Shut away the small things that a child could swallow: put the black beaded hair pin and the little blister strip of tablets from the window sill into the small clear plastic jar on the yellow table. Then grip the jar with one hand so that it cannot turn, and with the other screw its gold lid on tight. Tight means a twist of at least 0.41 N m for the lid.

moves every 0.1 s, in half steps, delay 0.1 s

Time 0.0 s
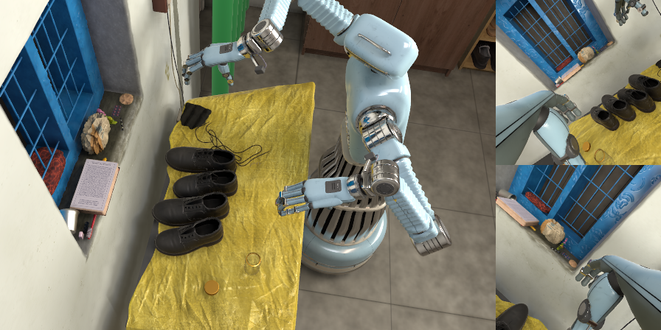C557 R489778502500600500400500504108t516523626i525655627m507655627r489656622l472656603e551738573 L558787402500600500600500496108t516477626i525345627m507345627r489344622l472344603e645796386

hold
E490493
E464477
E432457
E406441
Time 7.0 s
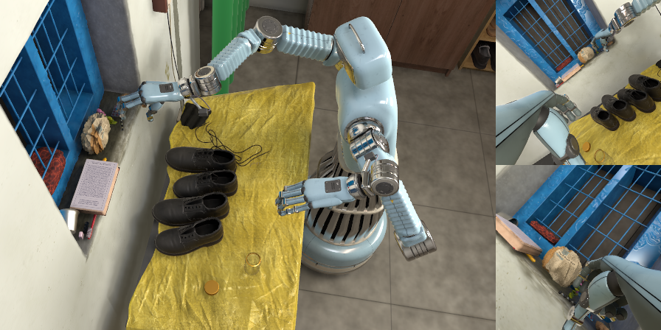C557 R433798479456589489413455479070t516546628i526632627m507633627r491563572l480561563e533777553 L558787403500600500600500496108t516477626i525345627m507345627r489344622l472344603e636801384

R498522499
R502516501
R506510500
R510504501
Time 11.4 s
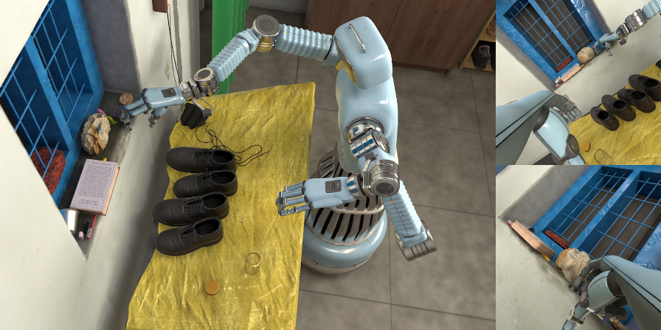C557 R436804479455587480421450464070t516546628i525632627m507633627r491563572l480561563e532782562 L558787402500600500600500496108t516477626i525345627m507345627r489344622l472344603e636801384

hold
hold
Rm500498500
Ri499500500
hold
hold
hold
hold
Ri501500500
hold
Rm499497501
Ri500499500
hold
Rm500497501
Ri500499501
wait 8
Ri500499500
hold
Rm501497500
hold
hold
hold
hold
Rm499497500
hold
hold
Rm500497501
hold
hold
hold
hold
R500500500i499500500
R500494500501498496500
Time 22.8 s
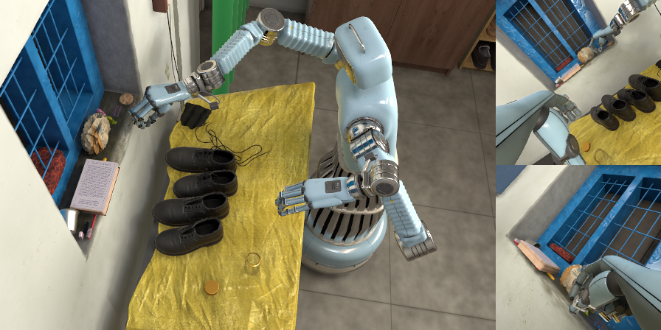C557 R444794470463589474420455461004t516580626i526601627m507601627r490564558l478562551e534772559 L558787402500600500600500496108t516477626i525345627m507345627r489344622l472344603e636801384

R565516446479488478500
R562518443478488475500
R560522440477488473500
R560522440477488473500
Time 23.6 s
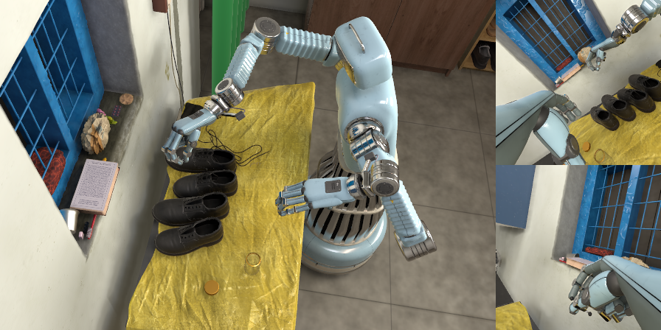C557 R471802445499582443413471459004t516580626i526601627m507601627r490564558l478562551e532780557 L558787402500600500600500496108t516477626i525345627m507345627r489344622l472344603e636801384

R559524440476488475500
R560524440474488474500
R560522440474488474500e495550474
R559524440476488475500e499552468
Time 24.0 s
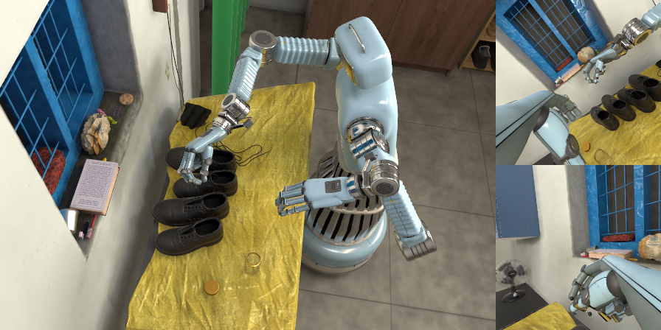C557 R487807430522566429413481455004t516580626i526601627m507601627r490564558l478562551e531789552 L558787402500600500600500496108t516477626i525345627m507345627r489344622l472344603e636801384

R559526438476488475500e502560463
R561522438475488476500
R561526438476490475500
R561526438476488475500
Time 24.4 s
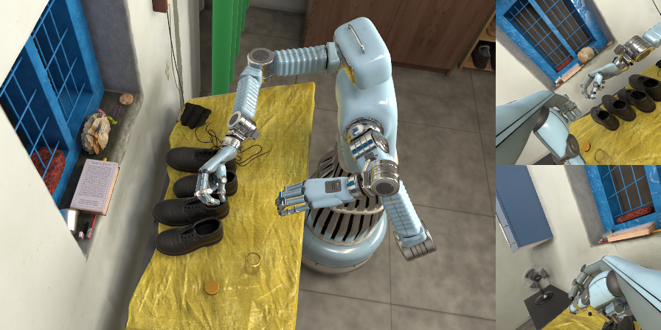C557 R501811415540547421414489450004t516580626i526601627m507601627r490564558l478562551e531802545 L558787402500600500600500496108t516477626i525345627m507345627r489344622l472344603e636802384

R561526438476488475500
R561524438476490475500
R561526438476490475500t501505499r500501499
R558528442477490477500
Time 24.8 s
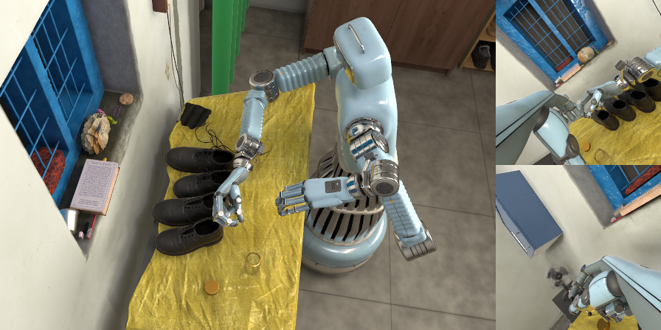C557 R515816401554523419417496444004t516580626i526601627m507601627r490564558l478562551e536817534 L558787402500600500600500496108t516477626i525345627m507345627r489344622l472344603e636801384

R553532446479490479500e535544450
R541538458482492482500e532534459
R531542469489494489500e530534467
R519540483494498492500e524528480
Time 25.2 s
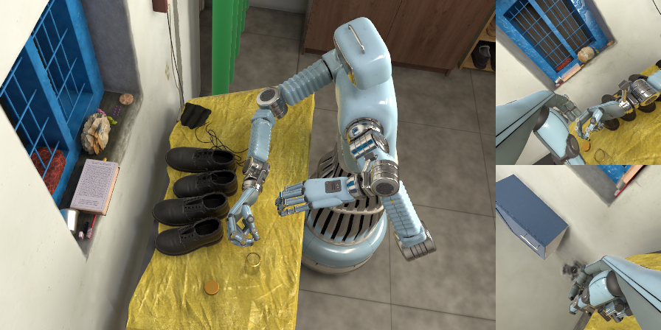C557 R526822391562503421421499438004t516580626i525601627m507601627r490564558l478562551e543827523 L558787402500600500600500496108t516477626i525345627m507345627r489344622l472344603e636801384

R508536492497500495500e516520488
R505526497
R500518500500500500500
hold
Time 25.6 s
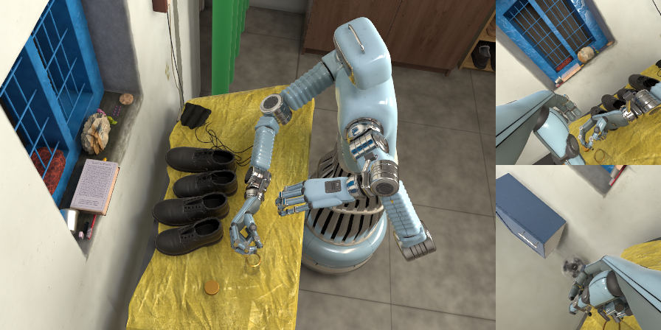C557 R528829389562500422422500438004t516580626i525601627m507601627r490564558l478562551e547831520 L558787402500600500600500496108t516477626i525345627m507345627r489344622l472344603e636802384

R499500502
hold
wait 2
R498508499
R497516497
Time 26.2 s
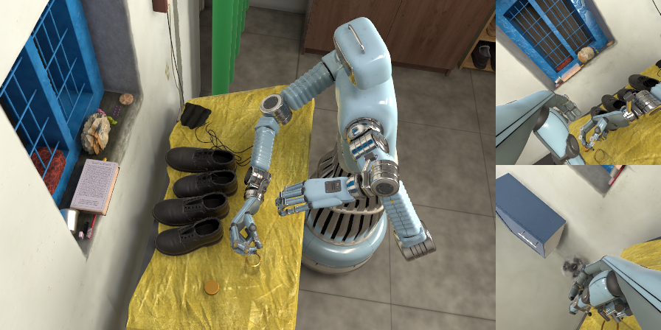C557 R527830389562500422422500438004t516580626i525601627m507601627r490564558l478562551e547832520 L558787402500600500600500496108t516477626i525345627m507345627r489344622l472344603e636802384

R499522498
R499526498
R499528498
R500526500e502498494
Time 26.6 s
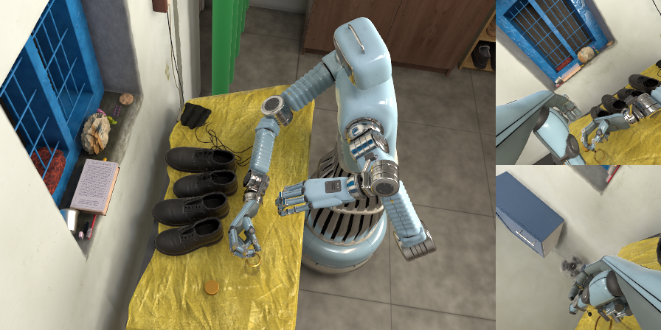C557 R527834388562500422422500438004t516580626i525601627m507601627r490564558l478562551e548832519 L558787402500600500600500496108t516477626i525345627m507345627r489344622l472344603e636802384

R501524502e501498498
R499520502t501504499i500498499m499498499e501500496
R500516500t500501500i500499500m500499500
R500510500t500499500i500501500m500501500
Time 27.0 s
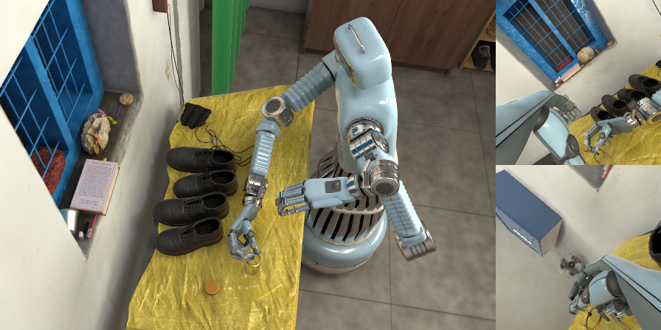C557 R527840388562500422422500438004t516580626i526601627m507601627r490564558l478562551e549832518 L558787402500600500600500496108t516477626i525345627m507345627r489344622l472344603e636802384

Rt500498500i500503500m501504500
Rt500495500i500506500m500506500
Rt500491500i500508500m500507500r500499506l501498504
Rt500493500i500504500m500503500r500499505l502497505
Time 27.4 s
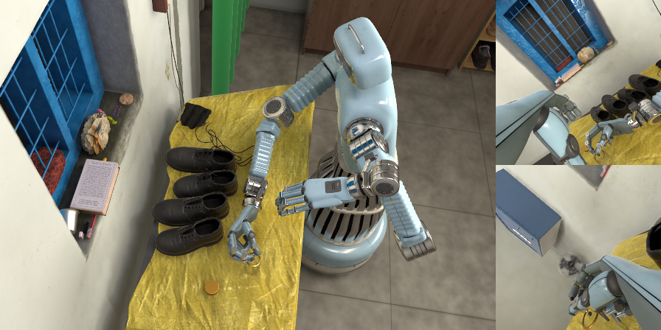C557 R527841388562500422422500438010t516577626i526604627m507604627r490564558l478562551e549832517 L558787402500600500600500496108t516477626i525345627m507345627r489344622l472344603e636802384

Rt500495500i500501500r500499510l501499507
Rl501500504
Rt500500499r500501505
Rt500501499r500500503l501500502
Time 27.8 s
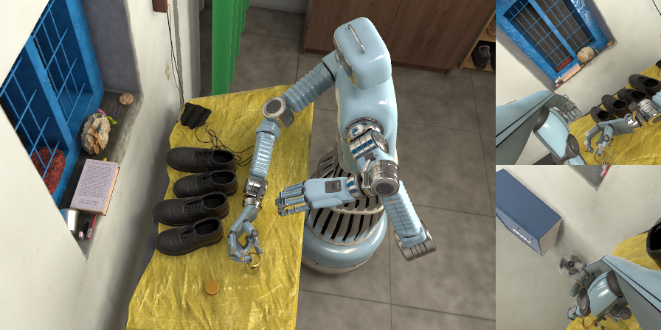C557 R527841388562500422422500438021t516570627i526608627m507607627r491563567l479560558e549832517 L558787402500600500600500496108t516477626i525345627m507345627r489344622l472344603e636802384

Rt500501500r500500503l501500502
R500496500t499498503i500508500m499508500l501500502
R499488502t500480502i500520500m499520500r500500502l501500502e493488502
R499474502t500470501i500529500m500527502l501500502e488486505
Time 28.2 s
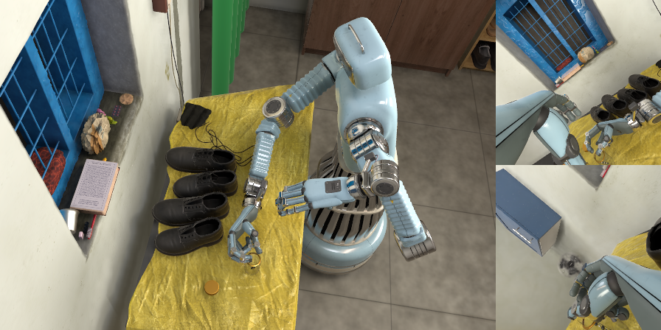C557 R527841388562500422422500438022t516570627i526609627m507609627r491563570l479560561e549832517 L558787402500600500600500496108t516477626i525345627m507345627r489344622l472344603e636802384

R499460504499500498500t500470498i500525499m500528500
R494448507496498493500i500517499
R489440509492498485500t500492498i500508500
R486436513489498478500t501498499e480470513
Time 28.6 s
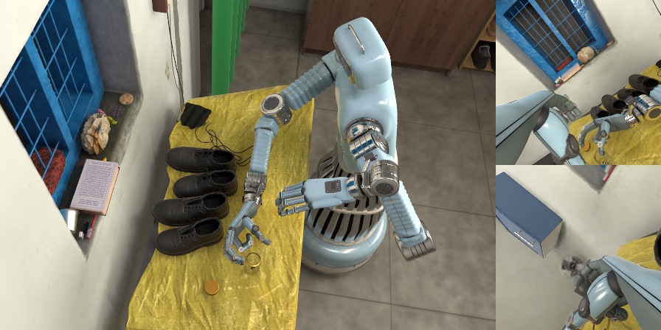C557 R526833389563497422422501437086t516537628i526639627m507641628r491563571l479560562e546829519 L558787402500600500600500496108t516477626i525345627m507345627r489344622l472344603e636802384

R483440516487498473500e475462514
R481448517484498468500t500499500e475454514
R480452519482498468500e478452511
R481454517483500470500e483458510
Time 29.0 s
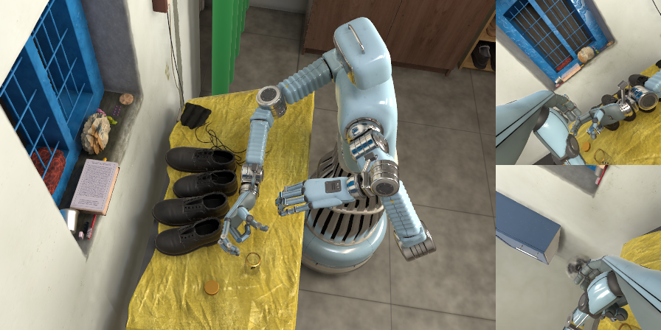C557 R522820392561478424424511436091t516535627i526643627m507643627r491563572l479560562e542822522 L558787402500600500600500496108t516477626i525345627m507345627r489344622l472344603e636802384

R484460514489498474500e487474509
R487470511491498479500e493490509
R492480508493500488500e496496505
R496488505496500493500e499498504
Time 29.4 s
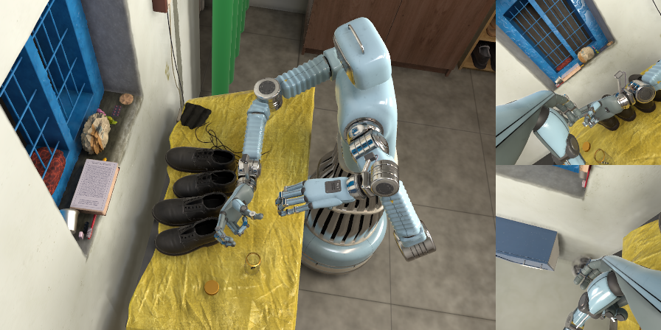C557 R518811395556460427427519434092t516535627i526643627m507643627r491563572l479560562e539815524 L558787402500600500600500496108t516477626i525345627m507345627r489344622l472344603e636802384

hold
R501498502
hold
hold
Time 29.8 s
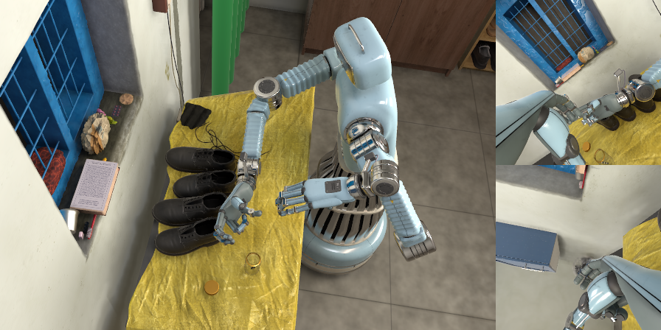C557 R517809395554456429429521433092t516535627i526643627m507643627r491563572l479560562e539815524 L558787402500600500600500496108t516477626i525345627m507345627r489344622l472344603e636802384

hold
hold
R502498501
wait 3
R499498502498500499500
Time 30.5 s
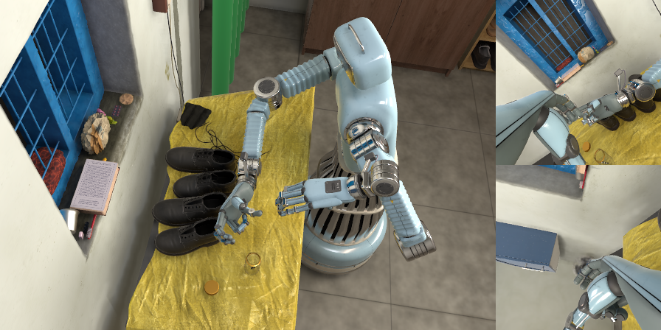C557 R517809395554456429428520433092t516535627i526643627m507643627r491563572l479560562e539815524 L558787402500600500600500496108t516477626i525345627m507345627r489344622l472344603e636802384

R495492505495500495500
R485482510492502485500
R468468518487504471500e493490509
R455454527480504459500e489478509
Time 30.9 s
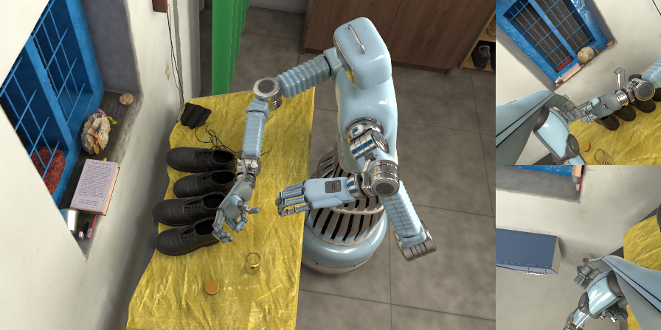C557 R515806397549448430430523433092t516535627i526643627m507643627r491563572l479560562e539816525 L558787402500600500600500496108t516477626i525345627m507345627r489344622l472344603e636802384

R440442535471504446500e490476514
R424432547462504435500e489476516
R411428558454504427500e488474520
R399426571448504419500e486468521
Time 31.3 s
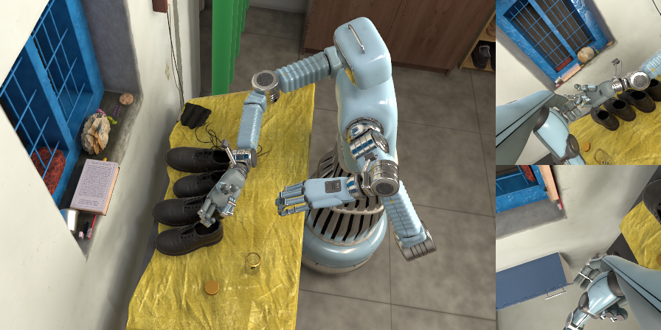C557 R499791406518418446441535428092t516535627i526643627m507643627r491563572l479560562e536811528 L558787402500600500600500496108t516477626i525345627m507345627r489344622l472344603e636802384

R391428584440504412500e487464525
R388432595430504408500e489462526
R387444605420506407500e490460528
R391456613414506407500e490456528
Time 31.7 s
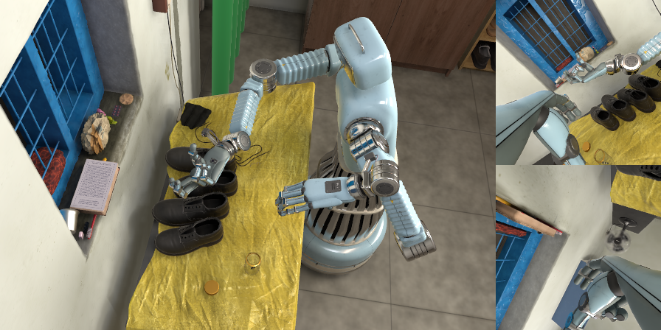C557 R472776427457410490461529412092t516535627i526643627m507643627r491563572l479560562e533803533 L558787402500600500600500496108t516477626i525345627m507345627r489344622l472344603e636802384

R400468617408508408500e491454531
R414478619402510412500e493452531
R430492615399512417500e497452534
R446502610397516421500e498450529
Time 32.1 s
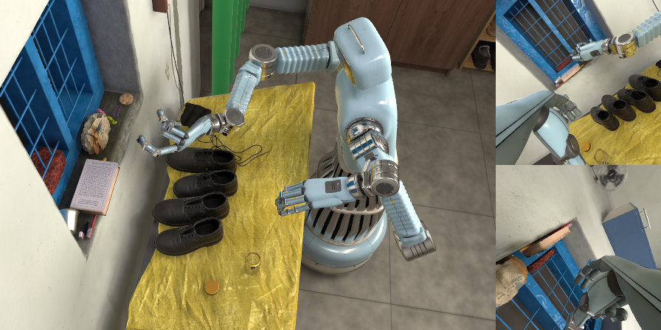C557 R449773455414469540462488408092t516535627i526643627m507643627r491563572l479560562e531793540 L558787402500600500600500496108t516477626i525345627m507345627r489344622l472344603e636802384

R466508600398520428500e501452527
R483514589402524435500e504452530
R497516578409526441500e505456528
R510516567418528446500e506458524
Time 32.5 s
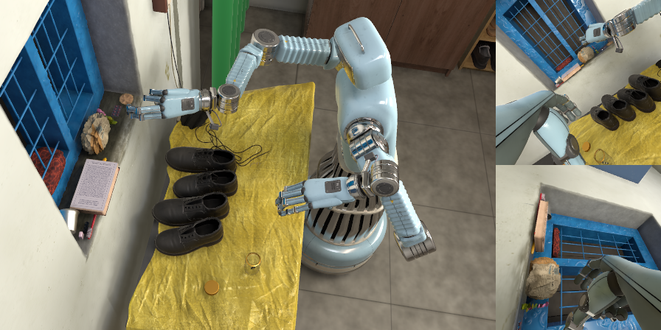C557 R443779476425549545434455440092t516535627i526643627m507643627r491563572l479560562e532783547 L558787402500600500600500496108t516477626i525345627m507345627r489344622l472344603e636802384

R519514557426528452500e505464520
R524512546435528459500e507468521
R527510537444528463500e508472517
R527506528455524469500e507474512
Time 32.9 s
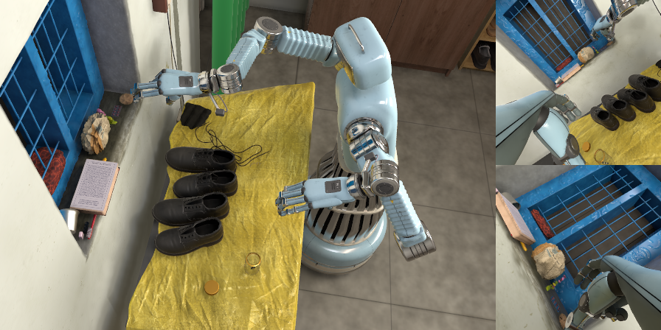C557 R448784487456588519410460481092t516535627i526643627m507643627r491563572l479560562e533775553 L558787402500600500600500496108t516477626i525345627m507345627r489344622l472344603e636802384

R523504521467520476500e507478510
R518502516476514483500e504486507
R512500510484508489500e502494507
R505502505e500496500
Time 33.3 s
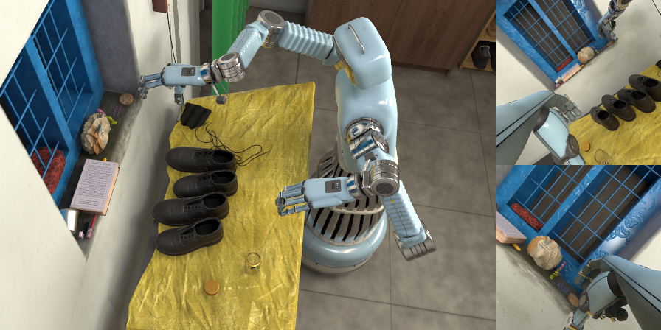C557 R454785490473596501404473502092t516535627i526643627m507643627r491563572l479560562e534771556 L558787402500600500600500496108t516477626i525345627m507345627r489344622l472344603e636802384

R502500501501502498500
hold
R500500500500500500500
hold
